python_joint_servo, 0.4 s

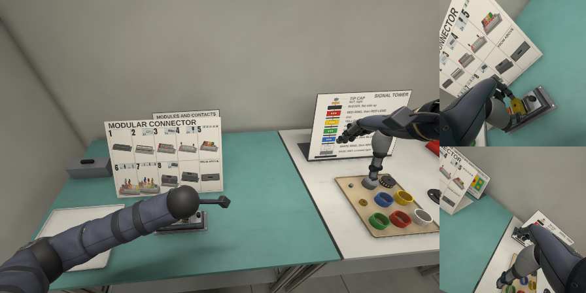R joints 19 123 -17 132 93 -43 41, 408 -365 337, 0 0 -100, 100 0 0, 96, tips 15 -12 123, 21 106 124, 4 106 125, -13 107 122, -28 104 102. L joints 44 25 -71 116 16 -104 68, 448 72 78, -9 18 -98, -100 -2 9, 18, tips 15 -25 124, 16 -70 125, 6 -45 63, -10 -43 56, -22 -41 51. Torso joints 737. Base. Head -6 43. Camera 133 -9 654, 73 -7 -68, -10 -99 0
right.servo_j([0.338, 2.153, -0.289, 2.311, 1.627, -0.744, 0.722])
right.gripper.move(0.096)
right.move_thumb(0.015, -0.012, 0.123)
right.move_index(0.021, 0.106, 0.124)
right.move_middle(0.004, 0.106, 0.125)
right.move_ring(-0.013, 0.107, 0.122)
right.move_little(-0.028, 0.104, 0.102)
left.servo_j([0.765, 0.431, -1.235, 2.024, 0.285, -1.821, 1.184])
left.gripper.move(0.018)
left.move_thumb(0.015, -0.025, 0.124)
left.move_index(0.016, -0.070, 0.125)
left.move_middle(0.006, -0.045, 0.063)
left.move_ring(-0.010, -0.043, 0.056)
left.move_little(-0.022, -0.041, 0.051)
torso.move(0.737)
base.move(0.000, 0.000, 0.000)
head.move(-0.102, 0.748)

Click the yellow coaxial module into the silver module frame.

left.servo_j([0.756, 0.436, -1.250, 2.027, 0.250, -1.799, 1.192])
left.gripper.move(0.002)
left.move_thumb(0.017, -0.048, 0.117)
left.move_index(0.019, -0.048, 0.118)
left.move_little(-0.021, -0.041, 0.051)
